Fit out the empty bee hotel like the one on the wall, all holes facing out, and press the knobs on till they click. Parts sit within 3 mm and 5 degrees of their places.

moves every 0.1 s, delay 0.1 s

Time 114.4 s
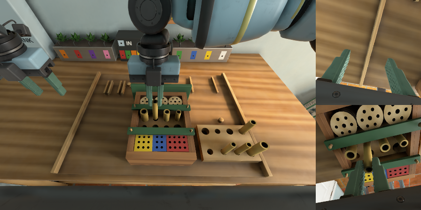C553 R498572307500598480600500498014e572516297 L421571315500600500600500498061e366523260 E500553

R500507500
R501510500
R501516500
R500522500
R499523500
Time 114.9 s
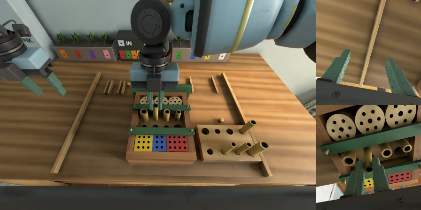C553 R499579307500598479600499498014e573518298 L421571315500600500600500498061e366523260 E500553

R500519500
R500511500
hold
hold
R500500500500499500510
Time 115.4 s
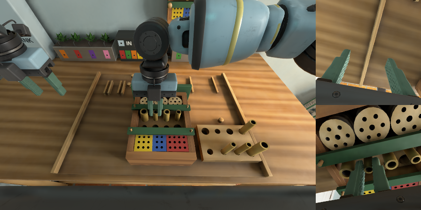C553 R499585307500598480600500498014e572523299 L421571315500600500600500498061e366523260 E500553

R500500500500499500508
R500500500500500500500
hold
R501497500
R502483500e502489497
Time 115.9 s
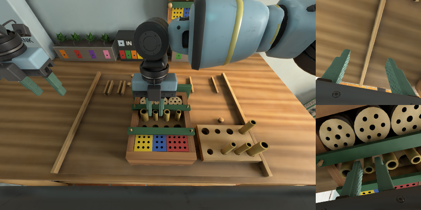C553 R499585307500598479600499498022e572523299 L421571315500600500600500498061e366523260 E500553

R507468500e506480494
R522466498502500500500
R538473496503500500500
R549486495504500500500
R554499495504500500500e551498482
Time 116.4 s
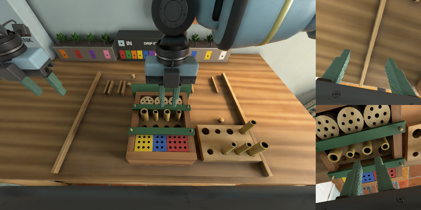C553 R510571306500599483600500498022e582515295 L421571315500600500600500498061e366523260 E500553

R555506494504500500500e552501478
R555506494504500500500
R555506494504500500500
R555506495504500499500
R555506495504500499500e545511465
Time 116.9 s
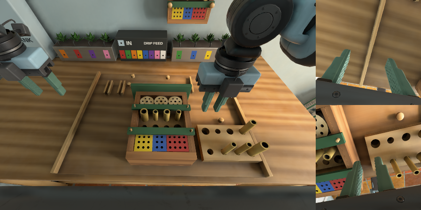C553 R540574302499600491600501498022e610517282 L421571315500600500600500498061e366523260 E500553

R555506494504500500500e542510460
R554506494504500500500
R552506495504500499500
R540510496503500499500
R526513497
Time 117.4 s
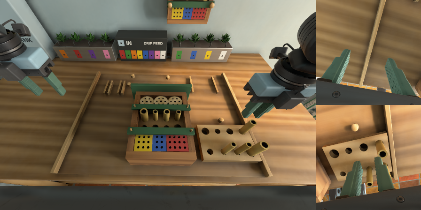C553 R569577299500600499600500498022e632524261 L421571315500600500600500498061e366523260 E500553

R512509499501500500500
R504503500
hold
hold
R500508500500500499506
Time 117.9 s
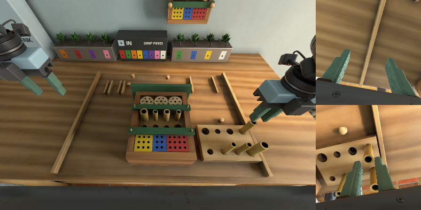C553 R573580298499600500600501498022e637528254 L421571315500600500600500498061e366523260 E500553

R500516500
R500520500
R500518500
R500511500
hold
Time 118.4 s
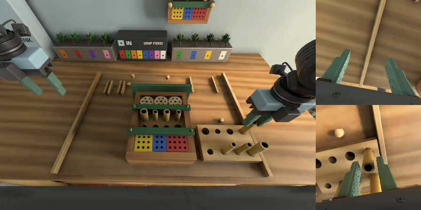C553 R573589298500600500600500498028e637531255 L421571315500600500600500498061e366523260 E500553

hold
hold
R500500500500500500471
hold
hold
hold
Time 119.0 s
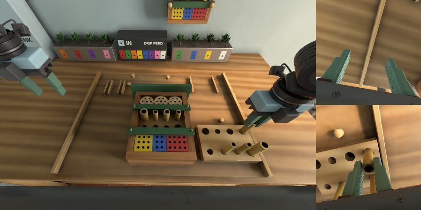C553 R574589298500600500600500498018e637531255 L421571315500600500600500498061e366523260 E500553

R500492500
R500479500e499491499
R498465500e497484500
R495454501e495479502
R486452500
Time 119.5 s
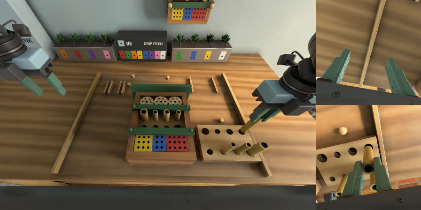C553 R573578298500600500600500498018e636528255 L421572315500600500600500498061e366523260 E500553

R473457500
R461468500
R453479500
R448489500e464477533
R445496500e460479533
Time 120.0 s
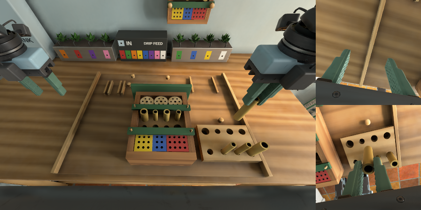C553 R555560299501600500600499498018e626515266 L421571315500600500600500498061e366523260 E500553

R445499500e458482531
R446501500e457486528
R445501500e454488526
R445501499e452489523
R446502499e451492520
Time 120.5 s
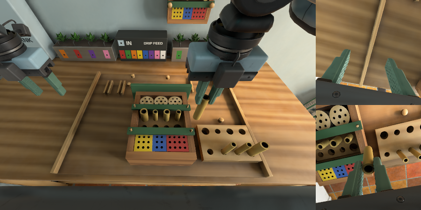C553 R525559299501600500600499498018e602505282 L421571315500600500600500498061e366523260 E500553

R446505499e450495518
R452512500e455501515
R461523500500500501500e463507513
R475529500e476510510
R489525500e489510507
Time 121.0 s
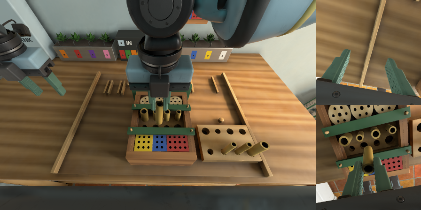C553 R500567299501600500600499498018e577505292 L421571315500600500600500498061e366523260 E500553

R498518500
hold
hold
hold
R500500500
hold
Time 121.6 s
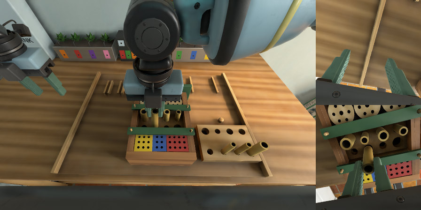C553 R498573299500600500600500498018e574508294 L421571315500600500600500498061e366523260 E500553

R500502500
R500503500
R500506500
R500509500
R500517500
R500523500
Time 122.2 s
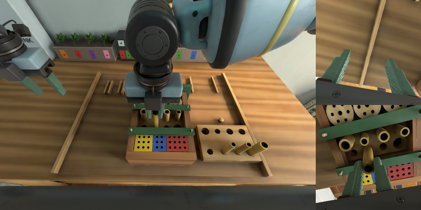C553 R498576299500600500600500498018e574509294 L421571315500600500600500498061e366523260 E500553

R500523500
R500519500
R501511499
hold
R500500500
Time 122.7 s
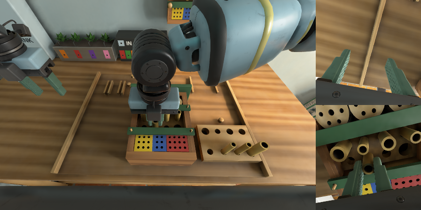C553 R498586299500600500600500498018e573515296 L421571315500600500600500498061e366523260 E500553

hold
R500500501500500500510
R500500500500500500507
R500497500
R500485500e500489496
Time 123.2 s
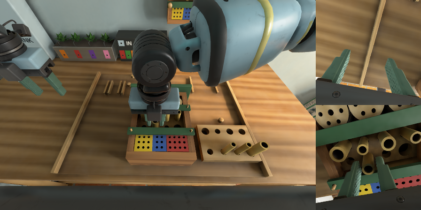C553 R499586299500600500600500498025e573515297 L421571315500600500600500498061e366523260 E500553

R504473499
R519475494497500500500
R535486489494500499500
R545495487493500500500
R548499485492500500500e547505486
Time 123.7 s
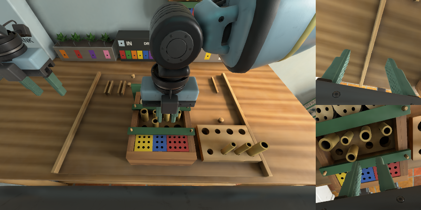C553 R509576296500600495600499498025e582510293 L421572315500600500600500498061e366523260 E500553

R548501485492500500500
R547501485492500500500
R547501485492500500500
R548501485492500499500
R546501485492500499500e540510473
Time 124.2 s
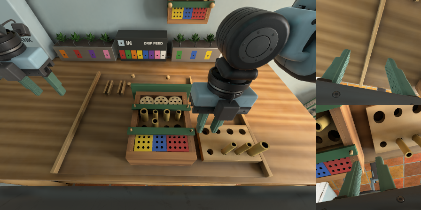C553 R534576287499598480600501498025e607515284 L421571315500600500600500498061e366523260 E500553

R543502486493500500500e535510472
R532506490494500500500
R520510494
R509508497498500499500
R503503499
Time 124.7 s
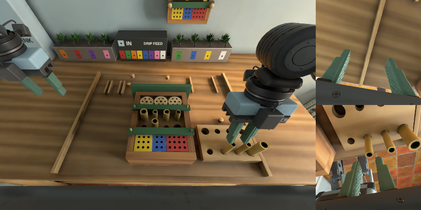C553 R551580282499596471600501498025e624522272 L421571315500600500600500498061e366523260 E500553

hold
hold
R500504500
R500509500
R500514500
R500516501
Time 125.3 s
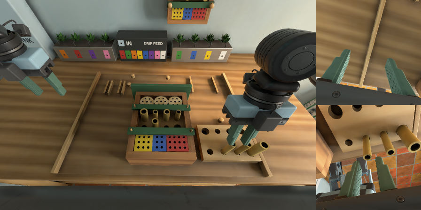C553 R552582281499595470600500498025e624523272 L421571315500600500600500498061e366523260 E500553

R500514500
R499511500
R499506500
R500502500
hold
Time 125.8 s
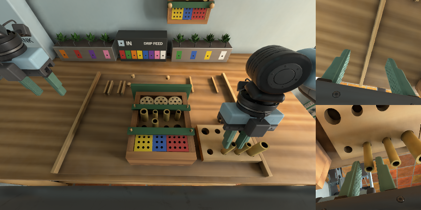C553 R552588281499595470600500498025e624526273 L421571315500600500600500498061e366523260 E500553

hold
R500500500500500500474
hold
hold
hold
R500493500
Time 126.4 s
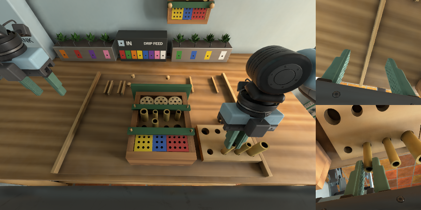C553 R552588281499595470600500498014e624526273 L421571315500600500600500498061e366523260 E500553

R500480500
R498466501e500481495
R495455502
R487453505500500500500
R476456509
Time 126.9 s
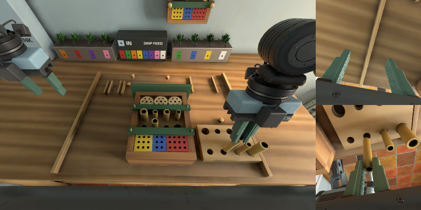C553 R551575282499596470600500498014e623519271 L421571315500600500600500498061e366523260 E500553

R466464513
R458474516e461478523
R453483518e456481524
R451490518e453487524
R451498518e453493522
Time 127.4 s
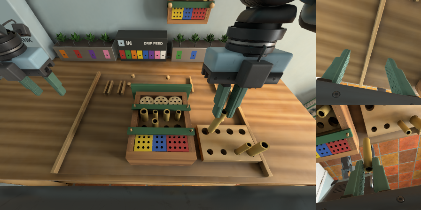C553 R532557289499595470600500498014e605508282 L421571315500600500600500498061e366523260 E500553

R452508518
R458519516
R470530511
R483534507
R493529503
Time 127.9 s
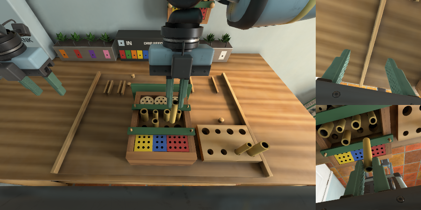C553 R509563298500595470600500498014e583509292 L421571315500600500600500498061e367523260 E500553

R499518501
R500508499
R500502500
hold
hold
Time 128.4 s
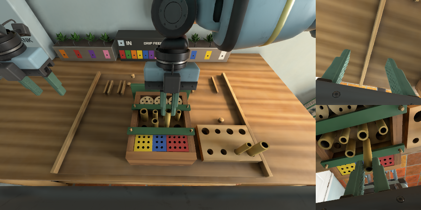C553 R507572299499596471600500498014e582514295 L421571315500600500600500498061e366523260 E500553

R500502499
R500504499e500497499
R500507500
R500509500
R500516500
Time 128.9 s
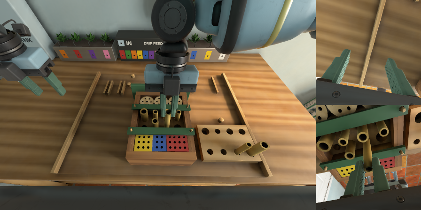C553 R507574299499596471600500498014e582513295 L421571315500600500600500498061e366523260 E500553

R500522500
R500524500
R500520500
R500511499
R500503500
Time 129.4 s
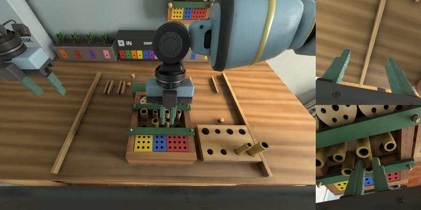C553 R507585298499596470600500498014e581519296 L421571315500600500600500498061e366523260 E500553

hold
hold
R500500500500500500512
hold
hold
hold
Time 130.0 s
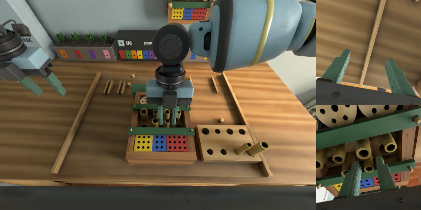C553 R507585298499596471600500498026e581519297 L421571315500600500600500498061e366523260 E500553

R502492500
R505478499
R515469496e516482490
R529470493
R540479490
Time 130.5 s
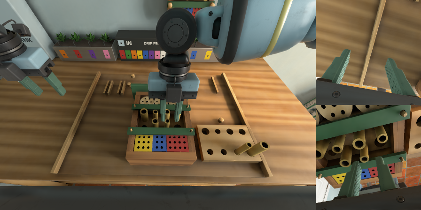C553 R510577298499596471600500498026e585515294 L421571315500600500600500498061e366523260 E500553

R546490488
R548499488e545502478
R549503488e545504475
R549505487e544509473
R548506487e542511471
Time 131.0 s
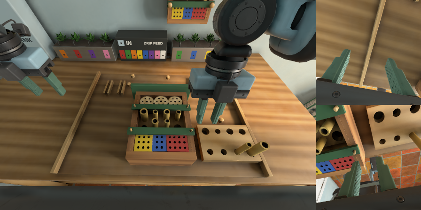C553 R534572291499596471600501498026e608514283 L421571315500600500600500498061e366523260 E500553

R548507488e540512468
R549506488e539513464
R548506487e536515462
R546505488e533517461
R539508490e526517466
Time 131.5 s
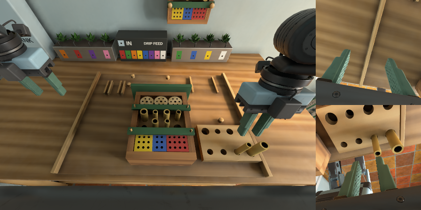C553 R560575284498596471600501498026e629521265 L421571315500600500600500498061e366523260 E500553

R527512493e517513476
R515511496
hold
R501501500500500500500
hold
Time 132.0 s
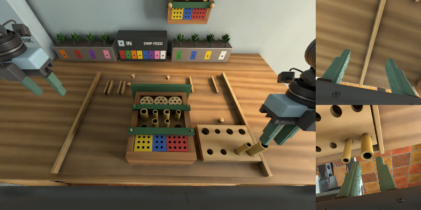C553 R573580281499595470600501498026e637528253 L421571315500600500600500498061e366523260 E500553

hold
R500508501500500500506
R500516501
R500520500
R500518500
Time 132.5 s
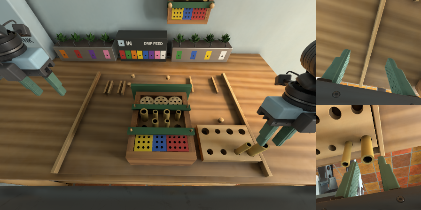C553 R573583281499595470600501498032e637529254 L421571315500600500600500498061e366523260 E500553

R499511499
hold
R500500500
hold
R500500500500500500467
R500500500
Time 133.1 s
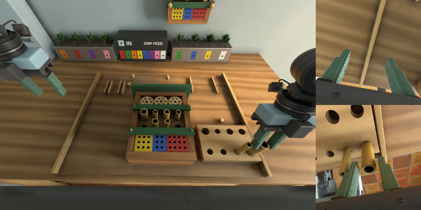C553 R573588281499595470600501498032e637531254 L421571315500600500600500498061e366523260 E500553

hold
hold
R500498500
R500486500
R500471501
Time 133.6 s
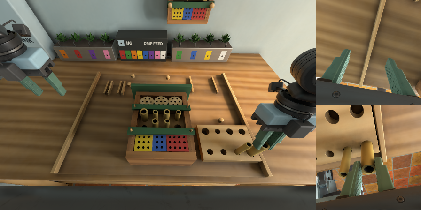C553 R573588281499595470600501498022e637531254 L421571315500600500600500498061e366523260 E500553

R498458501e496482500
R494451502e494477503
R484451505500500499500
R473457508
R461467511
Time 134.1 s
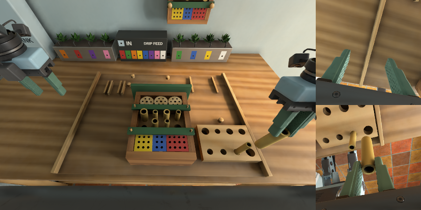C553 R570566282499596471600501498022e634521256 L421571315500600500600500498061e366523260 E500553

R454478513e466474533
R450488515e461477534
R448494516e458480533
R447498516
R447501516
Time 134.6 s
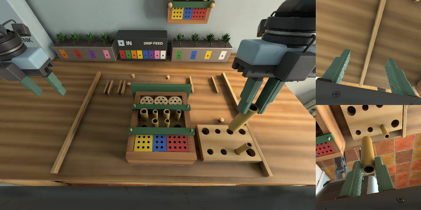C553 R545555289500595470600500498022e615508274 L421571315500600500600500498061e366523260 E500553

R448508515
R452516514
R463528511e468507519
R475536508e479512515
R488534504e490513510
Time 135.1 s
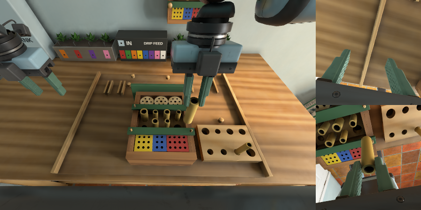C553 R520561297500596470600500498022e593507288 L421571315500600500600500498061e366523260 E500553

R496525501500500501500
R500514500
hold
hold
hold
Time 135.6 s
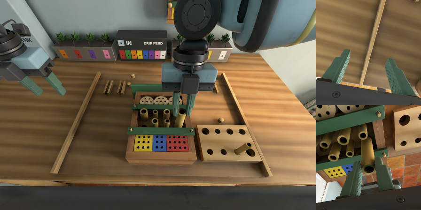C553 R516572298499596471600500498022e590512291 L421571315500600500600500498061e366523260 E500553

R500502500
R500504500
R500506500
R500508500
R500516500
R500523500
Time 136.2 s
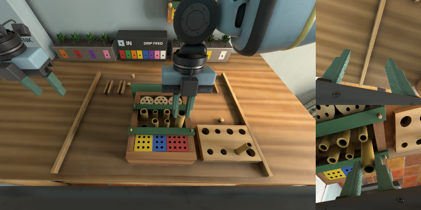C553 R516575298499596471600500498022e590513292 L421571315500600500600500498061e366523260 E500553

R500524500
R500519500
R500511500
hold
hold
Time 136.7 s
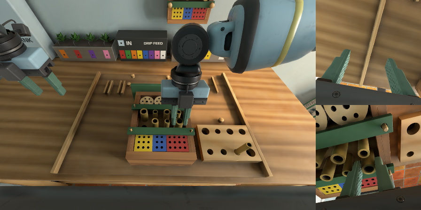C553 R516585298499596470600500498022e589518294 L421571315500600500600500498061e366523260 E500553

R500501500500500500510
R500501500500500500508
hold
hold
R501490500e502492497
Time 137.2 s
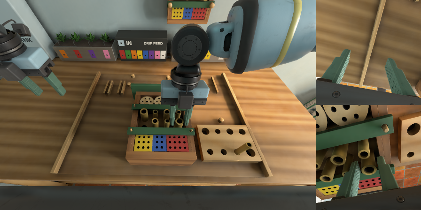C553 R516585298499596470600500498030e589519294 L421571315500600500600500498061e366523260 E500553

R503475499e503485494
R512467496e512482489
R528470490
R542480485
R548495483
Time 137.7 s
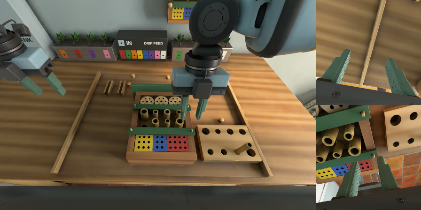C553 R525572295499596471600500498030e596512289 L421571315500600500600500498061e367523260 E500553

R550505482e546505472
R550508482
R550508482
R549508482
R541510485
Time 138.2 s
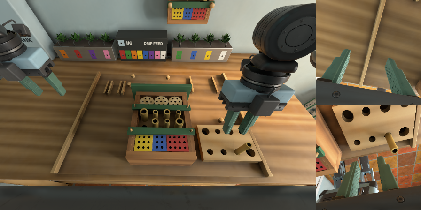C553 R551575285499596471600501498030e620516273 L421571315500600500600500498061e366523260 E500553

R529513490
R516512495
R507506498
hold
hold
